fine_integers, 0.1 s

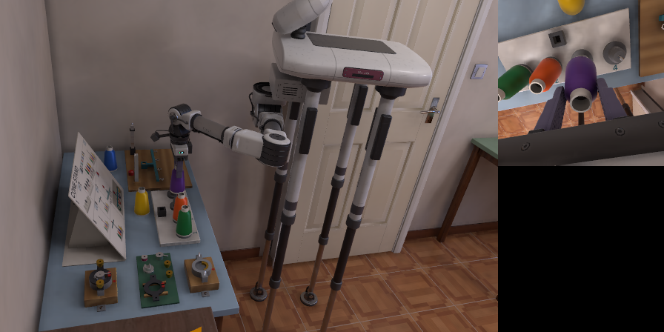R 556 174 179, 0 0 -100, 25 -97 0, 43. Base. Camera 432 1552 998, -8 -87 -49, -99 3 11
55642,17386,17943,31148,3977,17,4311,0,0,0

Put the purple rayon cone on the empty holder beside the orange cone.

55550,17209,17444,31147,3980,15,3731,12,14,3
